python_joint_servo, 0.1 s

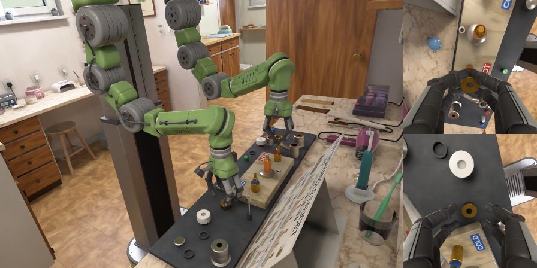R joints -2 -18 51 67 136 125 -21, 457 -185 57, 0 0 -100, -94 35 0, 42, tips 18 -29 146, 18 29 147, -18 29 147, -18 -29 146. L joints -13 12 25 79 114 155 138, 523 95 139, 0 0 -100, -98 -19 0, 0, tips 20 6 144, 18 -9 145, -18 -14 146, -18 15 146. Torso joints 785. Base. Camera 816 -739 593, -54 72 -43, 82 56 -10
right.servo_j([-0.034, -0.322, 0.898, 1.176, 2.379, 2.179, -0.368])
right.gripper.move(0.042)
right.move_thumb(0.018, -0.029, 0.146)
right.move_index(0.018, 0.029, 0.147)
right.move_middle(-0.018, 0.029, 0.147)
right.move_ring(-0.018, -0.029, 0.146)
left.servo_j([-0.227, 0.202, 0.429, 1.387, 1.986, 2.710, 2.400])
left.gripper.move(0.000)
left.move_thumb(0.020, 0.006, 0.144)
left.move_index(0.018, -0.009, 0.145)
left.move_middle(-0.018, -0.014, 0.146)
left.move_ring(-0.018, 0.015, 0.146)
torso.move(0.785)
base.move(0.000, 0.000, 0.000)

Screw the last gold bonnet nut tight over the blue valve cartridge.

right.gripper.move(0.041)
left.servo_j([-0.220, 0.202, 0.414, 1.395, 2.002, 2.691, 2.408])
left.move_thumb(0.019, -0.003, 0.140)
left.move_index(0.018, 0.008, 0.137)
left.move_middle(-0.018, 0.004, 0.138)
left.move_ring(-0.018, -0.005, 0.137)
